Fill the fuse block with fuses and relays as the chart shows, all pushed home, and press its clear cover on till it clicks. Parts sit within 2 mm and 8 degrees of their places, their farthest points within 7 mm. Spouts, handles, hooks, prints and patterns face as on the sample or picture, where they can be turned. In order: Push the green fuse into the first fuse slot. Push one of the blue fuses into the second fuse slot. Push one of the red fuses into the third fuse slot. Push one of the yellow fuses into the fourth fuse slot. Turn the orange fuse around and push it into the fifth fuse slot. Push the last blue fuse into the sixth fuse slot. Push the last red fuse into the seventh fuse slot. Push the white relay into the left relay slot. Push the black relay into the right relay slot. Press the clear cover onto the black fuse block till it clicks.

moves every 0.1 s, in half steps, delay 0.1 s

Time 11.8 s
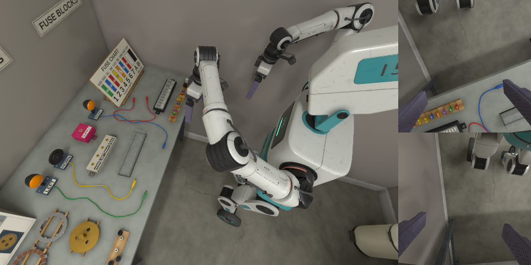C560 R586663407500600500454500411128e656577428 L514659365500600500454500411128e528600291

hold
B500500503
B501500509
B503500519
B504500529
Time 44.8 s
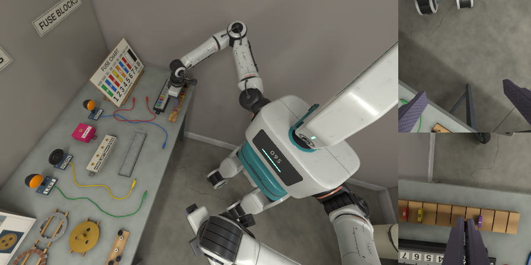C560 R491713412500600500470500405004e554617442 L520659246500600500552500415128e589600219

R483486519498588499500
R482492520500594500500e495500498
R482496520500594500500e492504499
R482498520500594500500
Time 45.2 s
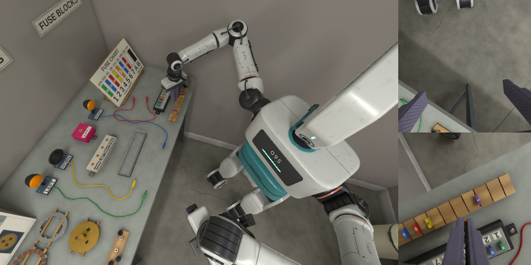C560 R487709416500600500420500439004e553616441 L520659246500600500552500415128e589600219

R485498519500596500500
R485500519500596500500
R485500519502596501500
R485500519500594500500
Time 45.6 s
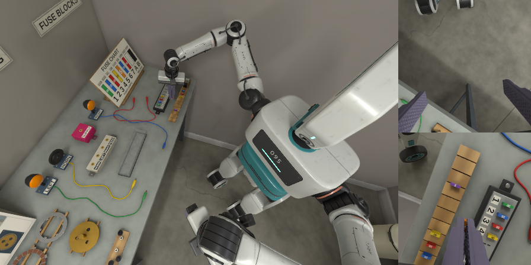C560 R484708420501600500400501508004e551615441 L520659246500600500552500415128e589600219

R485500519500594500500
R485502519500596500500
R483502519502596501500
R480502520502594501500
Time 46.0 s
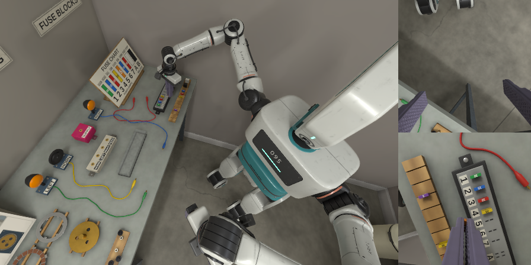C560 R480708425501600500431501572004e549614439 L520659246500600500552500415128e589600219

R480504520500594500500e486504496
R476506520499596502500e484508497
R475508517502590501500e480510495
R475512513502558501500e477514496
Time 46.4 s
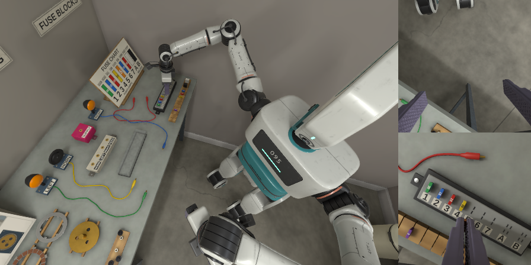C560 R476709429500600500496500600004e545614438 L520659246500600500552500415128e589600219

R477514507500522500500
R488510503500506500500
R496506500
hold
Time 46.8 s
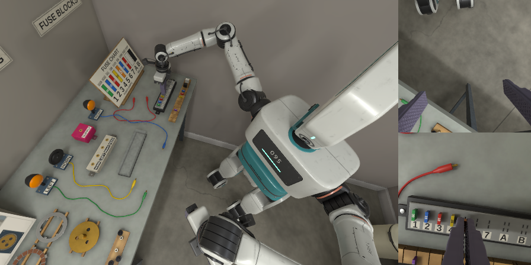C560 R471712431501600500523500597004e541618438 L519659246500600500552500415128e589600219

R500500500
hold
hold
R502504501
R501508503
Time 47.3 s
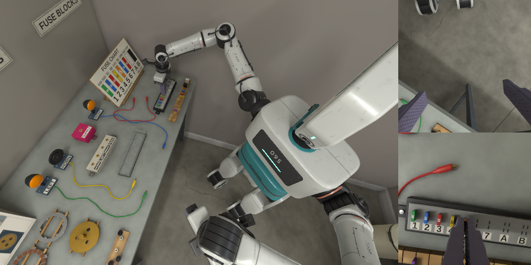C560 R471712431500600500523500597004e541618438 L520659246500600500552500415128e589600219

R499510502
R500514500
R502524501
R502532501500500500500
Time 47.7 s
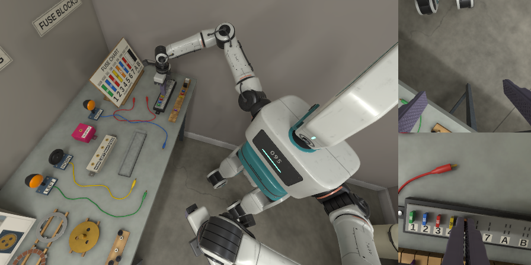C560 R471714431500600500523500597004e541618438 L520659246500600500552500415128e589600219

R502538501
R502540501
R502542501
R502538501
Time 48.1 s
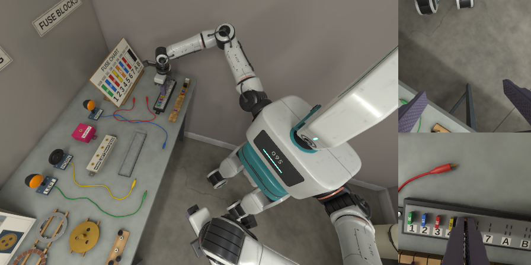C560 R471715431499600500524500597004e540619438 L520659246499600500552501415128e589600219

R502522501
R502506501
R502502501
hold
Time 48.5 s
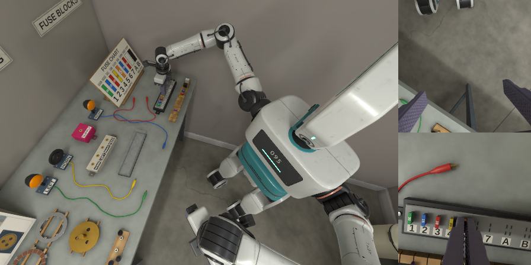C560 R471715431500600500523500597004e540619438 L519659246500600500552500415128e589600219

hold
hold
R502502501500500500510
hold
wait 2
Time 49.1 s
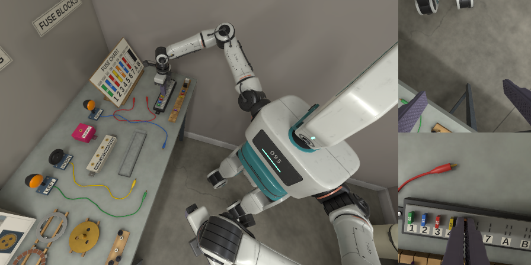C560 R471715431500600500523500597004e541618438 L520659246500600500552500415128e589600219

hold
hold
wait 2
R505492498
R516484498
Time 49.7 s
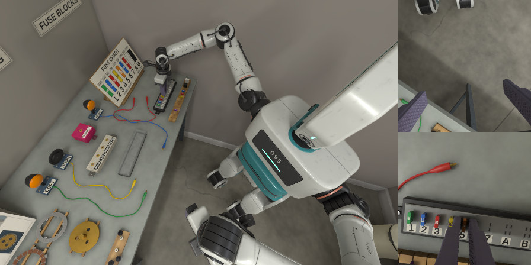C560 R472715431500600500523500597014e541618438 L520659246500600500552500415128e589600219

R531478505
R544478513
R561486530
R570496544
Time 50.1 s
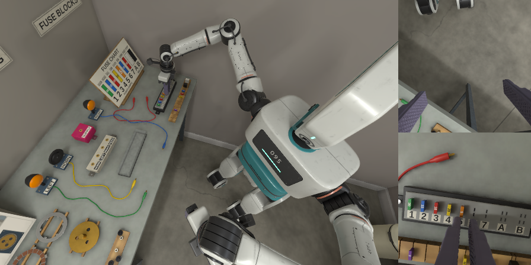C560 R478711432500600500523500597014e546612438 L520659246500600500552500415128e589600219

R575508549
R571516543
R556524527
R539528511
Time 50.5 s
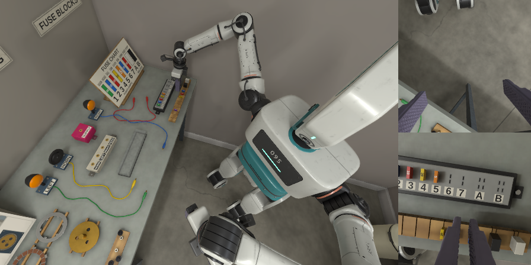C560 R494712442499600500523501597014e558605438 L520659246500600500552500415128e589600219

R524524500
R512516499
R505508498
hold
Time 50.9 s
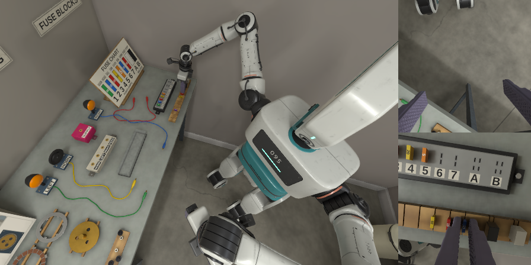C560 R500717443500600500523500597014e560605438 L520659246500600500552500415128e589600219

hold
hold
R500500500500500500486
hold
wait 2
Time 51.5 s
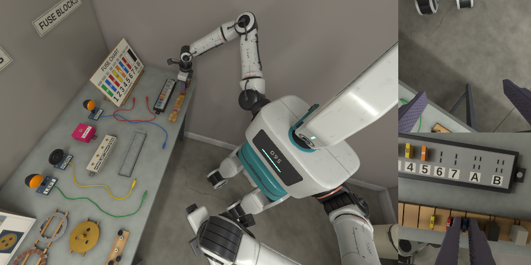C560 R500718443500600500523500597006e560605438 L520659246500600500552500415128e589600219

hold
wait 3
R495488502
R486476502e504504502
R471464500
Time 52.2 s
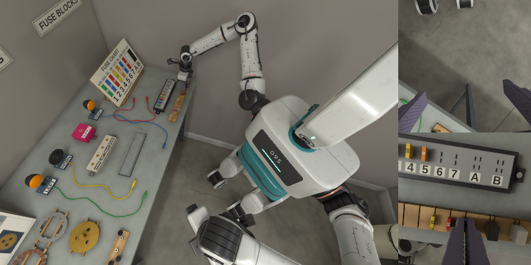C560 R500717443500600500523500597004e560605438 L520659246500600500552500415128e589600219

R455460493
R435470480
R419488466
R418504468
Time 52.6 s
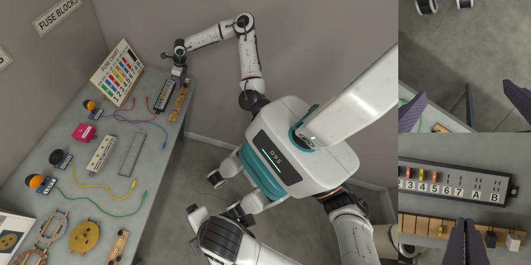C560 R490709441500600500523500597004e556606438 L520659246500600500552500415128e589600219

R428512479
R449514492
R469514501
R486510502
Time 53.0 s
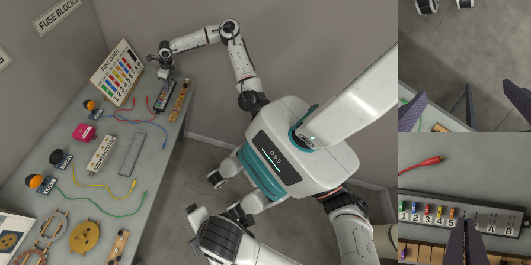C560 R475711436500600500523500597004e544614438 L519659246500600500552500415128e589600219

R496506500
hold
hold
hold
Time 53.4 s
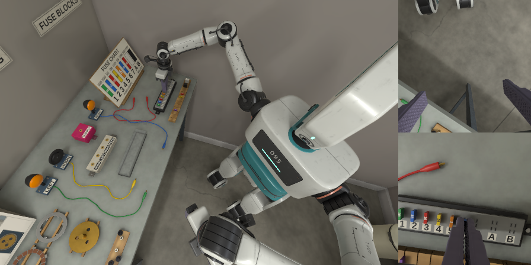C560 R473712436500600500523500597004e542616438 L520659246500600500552500415128e589600219

R499502502
R499506502
R500512500
R501516498
R502524501
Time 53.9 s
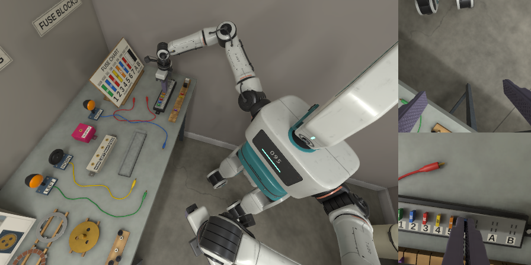C560 R473713436499600499523501597004e542617438 L520659246500600500552500415128e589600219

R502532501501500498500
R502536501
R502540501
R502542501
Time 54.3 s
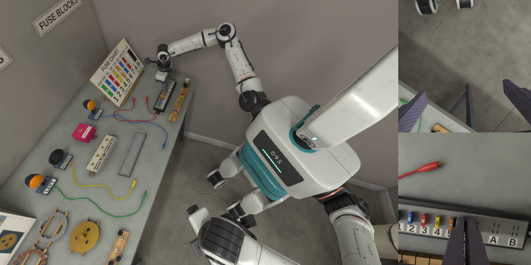C560 R473715436500600500524500597004e541618438 L520659246500600500552500415128e589600219

R502538501
R502522501
R502506501
R502502501
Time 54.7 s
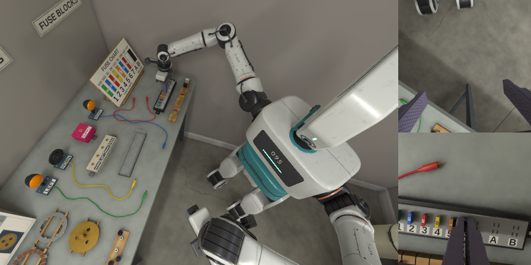C560 R473715436500600500524500597004e541618438 L520659246500600500552500415128e589601219

hold
hold
hold
R502502501501500498510
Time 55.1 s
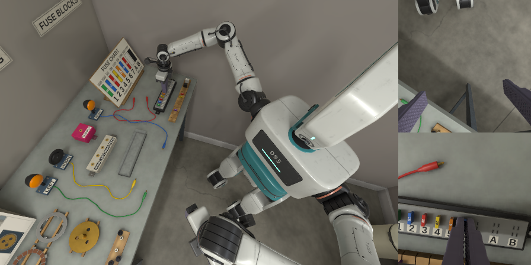C560 R473715436500600500523500597004e541617438 L520659246500600500552500415128e589601219

hold
R502502501500500500500
hold
hold
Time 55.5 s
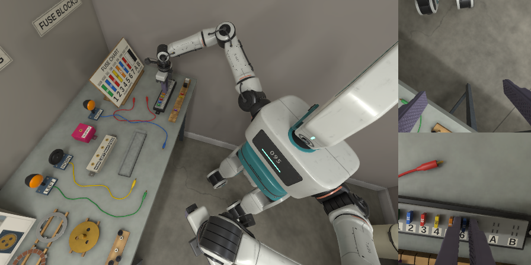C560 R473715437500600500523500597014e541617438 L520659246500600500552500415128e589600219

hold
R505490498
R519482497
R540478498
R561478501
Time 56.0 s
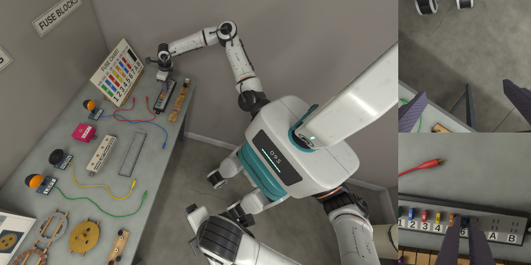C560 R475713436500600500523500597014e543615438 L519659246500600500552500415128e589600219

R579492505e561458501
R586508508e561466501
R571522503e542478499
R549530498e520490500
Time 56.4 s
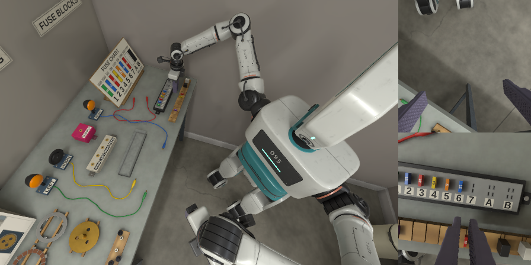C560 R491712437500600500523500597014e556606437 L520659246500600500552500415128e589600219

R529528498
R514518498
R507508499
R503504499
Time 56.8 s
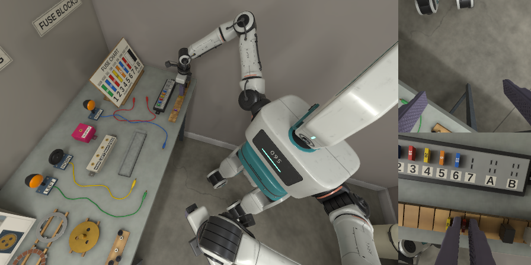C560 R498717437500600500523500597014e558604437 L520659246500600500552500415128e589600219

hold
hold
R500500500500500500486
hold
hold
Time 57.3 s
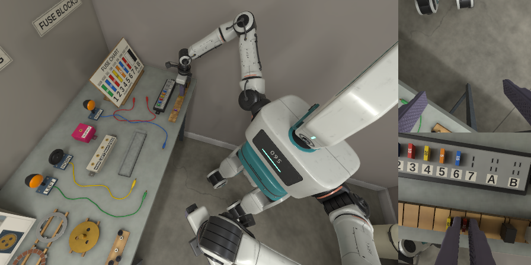C560 R499717436500600500523500597014e558604437 L520659246500600500552500415128e589600219

hold
hold
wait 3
R492486503
R480470504
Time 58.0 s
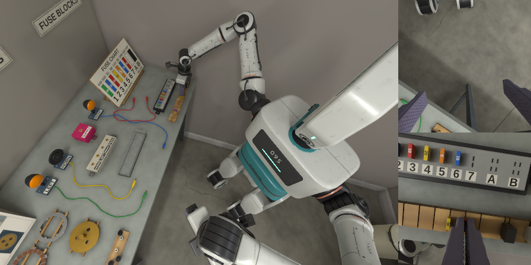C560 R499717436500600500523500597004e558604437 L520659246500600500552500415128e589600219

R458458510
R437458513
R416478515
R409502518
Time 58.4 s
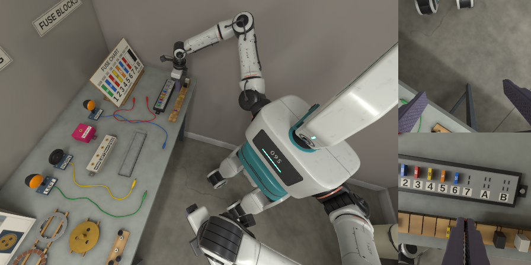C560 R490709438500600500523500597004e556605437 L520659246500600500552500415128e589600219

R427516516
R456518511
R480512504
R495506502
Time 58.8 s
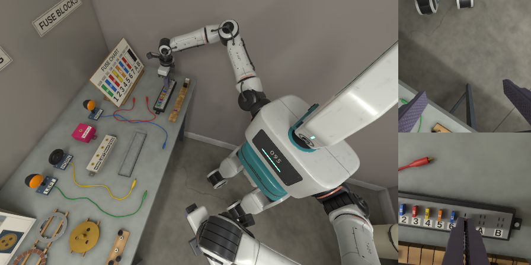C560 R475711442501600499523500597004e544615438 L519659246500600500552500415128e589600219

hold
hold
hold
R500504500
R500508500
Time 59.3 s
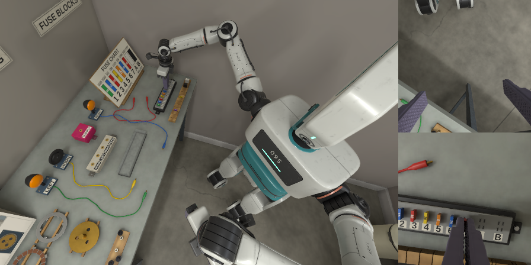C560 R474712442500600500523500597004e543616438 L520659246500600500552500415128e589600219

R502512501
R502514501
R502522501
R500530500
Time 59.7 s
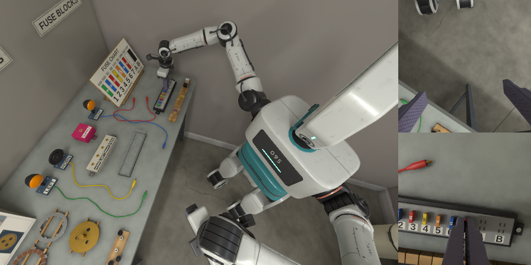C560 R474714442500600500523500597004e543616438 L520659246500600500552500415128e589600219

R500536500
R502540501
hold
R502538501
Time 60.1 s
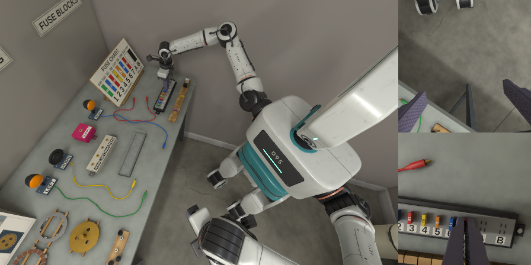C560 R474715442499600500524500597004e542617438 L520659246500600500552501415128e589600219

R502522501
R500504500
R500502500
R500500500
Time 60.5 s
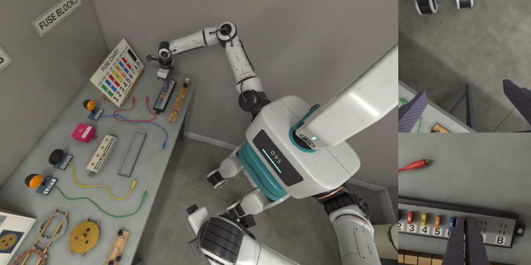C560 R474715442500600500523500597004e542617438 L520660246500600500552500415128e589600219

hold
hold
R502500501500500500510
hold
hold
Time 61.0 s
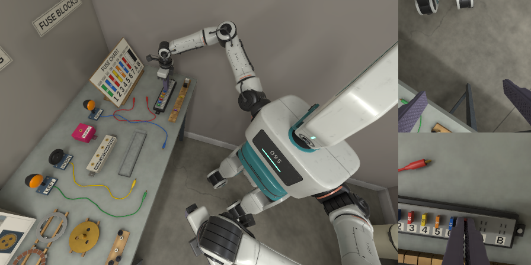C560 R474715442500600500523500597004e543616438 L519659246500600500552500415128e589600219

hold
hold
R498500499
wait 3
R510490498
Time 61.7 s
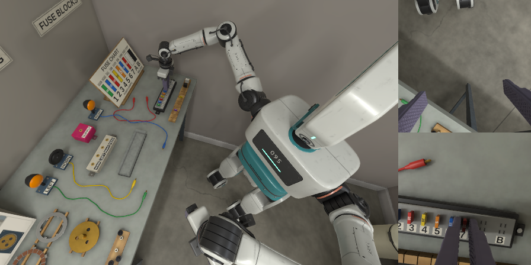C560 R474715442500600500523500597014e542616438 L520659246500600500552500415128e589600219

R520480496
R522476495
R520478496
R512486497
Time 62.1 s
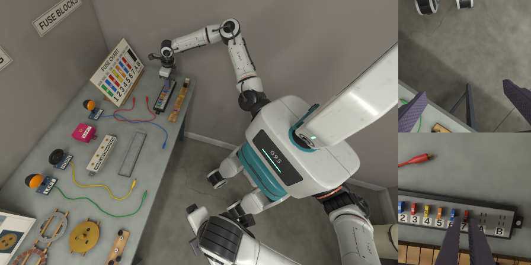C560 R477711441500600500523500597014e546613438 L520659246500600500552500415128e589600219

hold
hold
hold
R507500510500500500510
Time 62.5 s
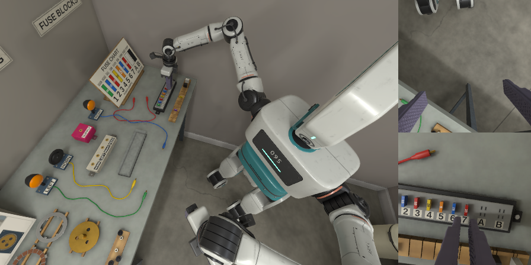C560 R479710441500600500523500597014e547611438 L520659246500600500552500415128e589600219

R517500521
R532498536e526494505
R546496554e536492507
R556496565
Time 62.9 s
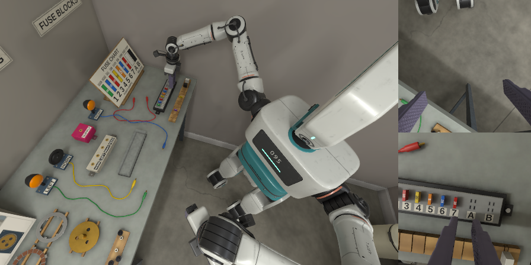C560 R484709447500600500523500597024e551610438 L520659246500600500552500415128e589600219

R560498571
R562504567
R562510558501500498500
R550518535
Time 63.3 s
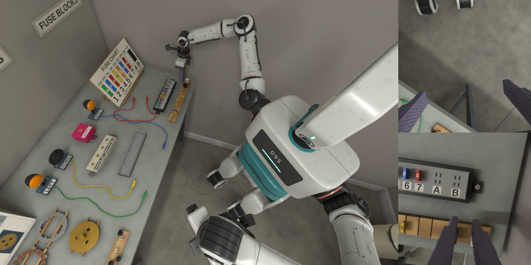C560 R498710461500600500523501597024e560608439 L520659246500600500552500415128e589600219

R536524514
R523522502
R513516499
hold
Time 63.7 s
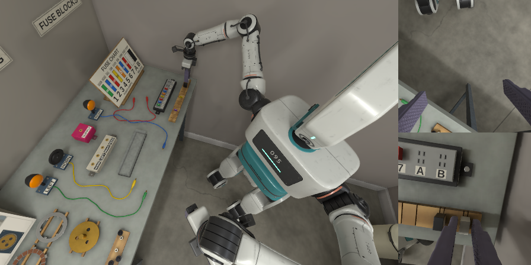C560 R505714464500600500523500597024e564608440 L520659246500600500552500415128e589600219

R501502498
hold
hold
R500500500500500500476
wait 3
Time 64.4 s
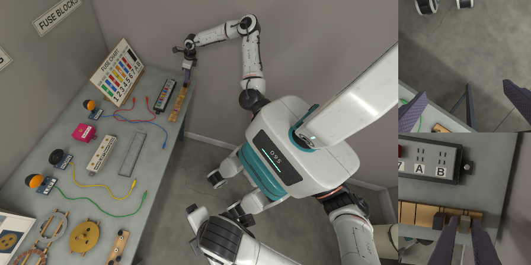C560 R505715464500600500523500597024e564608440 L520659246500600500552500415128e589600219

hold
hold
hold
hold
R495490502
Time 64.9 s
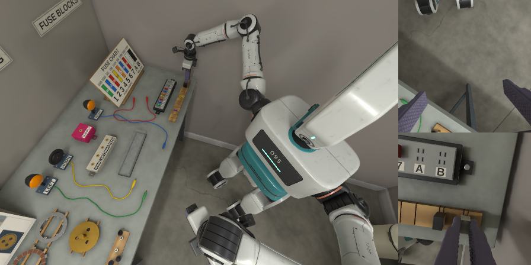C560 R505715464500600500523500597015e564608440 L520659246500600500552500415128e589600219

R488478501
R478462499
R468454494
R450462475
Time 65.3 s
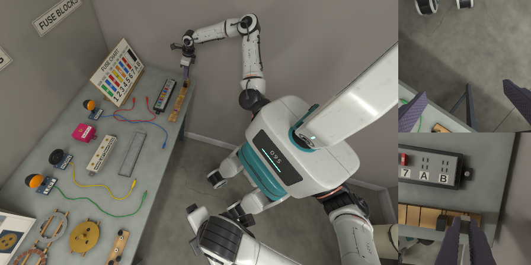C560 R502709464500600500523500597015e564607439 L520659246500600500552500415128e589600219

R435476455e464508497
R429490444
R427500443
R435510455
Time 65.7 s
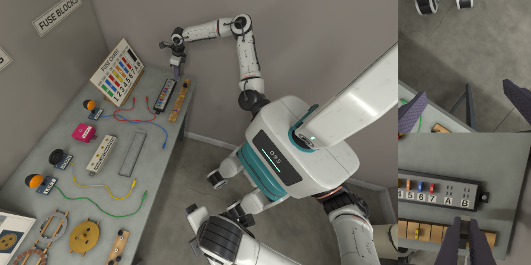C560 R488704454501600500523500597015e556607438 L520659246500600500552500415128e589601219

R446518474
R461518489
R476516500
R488510503
